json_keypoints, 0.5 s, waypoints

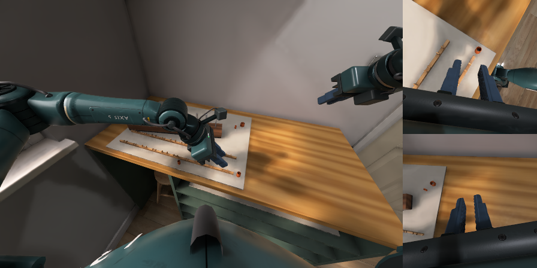R 473 -349 232, 64 0 -76, 0 -100 0, 15. L 374 -56 80, 3 -61 -79, -100 -5 0, 29. Base. Head 1 42. Camera 113 2 417, 74 2 -67, 3 -100 0
{"right": {"points": [395.5, -349.3, 324.1, 472.8, -331.7, 232.3, 472.9, -366.9, 232.4]}, "left": {"points": [370.7, 17.7, 174.7, 349.4, -56.9, 79.9, 398.7, -54.7, 79.9]}, "base": [0.0, 0.0, 0.000], "head": [0.026, 0.733]}

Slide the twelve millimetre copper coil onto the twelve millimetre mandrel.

{"right": {"points": [395.4, -349.4, 324.1, 472.6, -331.8, 232.3, 472.7, -367.0, 232.4]}, "left": {"points": [364.8, -14.0, 154.9, 336.7, -86.6, 60.3, 386.1, -88.7, 60.1]}, "base": [0.0, 0.2, 0.000], "head": [0.027, 0.733]}
